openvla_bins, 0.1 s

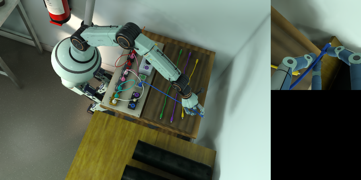R 343 126 1394, 46 65 60, -12 72 -69, 15, tips 0 -7 146, 29 17 147, -4 4 144. Base. Camera 2196, 8 -42 -90

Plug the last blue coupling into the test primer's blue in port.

127 128 128 128 128 128 29 128 126 129 126 127 128 126 130 130 128 128 128
